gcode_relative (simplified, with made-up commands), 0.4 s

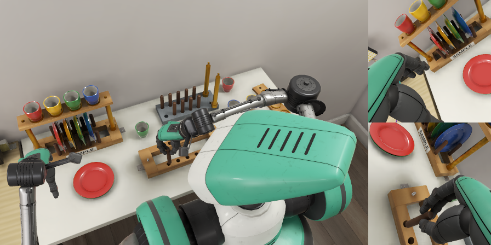R 388 64 957, 0 0 -100, 71 71 0, 5, tips 15 36 124, 24 56 125, 6 56 125, -10 42 56, -22 42 51. L 355 419 1088, 0 0 -100, -100 0 0, 96, tips 15 12 123, 21 -106 124, 4 -106 125, -13 -107 122, -28 -104 102. Base. Camera -208 277 1946, 55 -25 -80, -39 -92 2

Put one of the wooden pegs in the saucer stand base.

T1 G91 G1 X2.5 Y2.8 Z-6.3 A0.0 B0.0 C0.0 S0.0
